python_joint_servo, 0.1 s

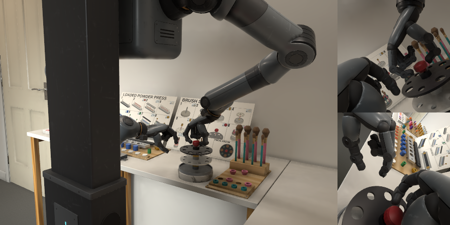R joints 47 48 -92 108 46 -25 4, 410 -11 931, 0 0 -100, 19 98 0, 20, tips 17 21 108, 26 71 109, 6 43 74, -13 40 67. L joints 2 48 -79 96 -83 -56 133, 348 74 926, 55 -21 -81, -80 14 -58, 21, tips 17 -21 123, 26 -72 124, 6 -44 75, -13 -40 67. Torso joints 886. Base. Camera -528 -605 1250, 77 61 -17, 62 -78 1
right.servo_j([0.815, 0.842, -1.611, 1.878, 0.808, -0.442, 0.073])
right.gripper.move(0.020)
right.move_thumb(0.017, 0.021, 0.108)
right.move_index(0.026, 0.071, 0.109)
right.move_middle(0.006, 0.043, 0.074)
right.move_ring(-0.013, 0.040, 0.067)
left.servo_j([0.030, 0.834, -1.372, 1.682, -1.451, -0.970, 2.317])
left.gripper.move(0.021)
left.move_thumb(0.017, -0.021, 0.123)
left.move_index(0.026, -0.072, 0.124)
left.move_middle(0.006, -0.044, 0.075)
left.move_ring(-0.013, -0.040, 0.067)
torso.move(0.886)
base.move(0.000, 0.000, 0.000)

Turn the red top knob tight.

right.servo_j([1.101, 0.791, -1.829, 1.831, 1.331, -0.316, -0.377])
right.move_middle(0.006, 0.044, 0.074)
left.servo_j([0.030, 0.834, -1.372, 1.683, -1.450, -0.970, 2.315])
left.move_thumb(0.017, -0.020, 0.123)
left.move_index(0.026, -0.073, 0.124)
left.move_middle(0.006, -0.044, 0.074)
